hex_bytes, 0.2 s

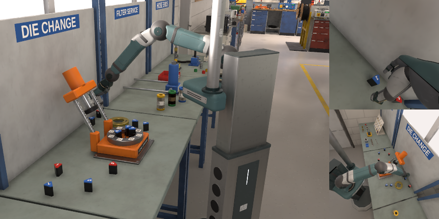R -368 663 1715, 5 100 5, -98 4 19, 44, tips 15 6 125, 15 86 126, 6 43 74. Base. Camera 754, 1 35 94, 100 -3 0

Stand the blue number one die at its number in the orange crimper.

7FB84D80D89A587430995800800800800812800800800800800800800
